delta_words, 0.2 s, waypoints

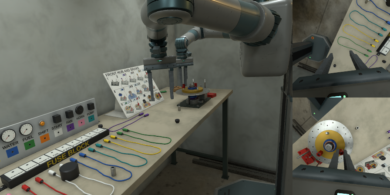R 219 259 1313, 0 100 0, -98 0 -18, 18. L 48 210 836, 0 100 0, -100 0 -1, 70. Base. Camera 394, -2 24 97, 100 9 0

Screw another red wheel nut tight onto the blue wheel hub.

R right 1 down 6 close 18 L right 0 B500500500
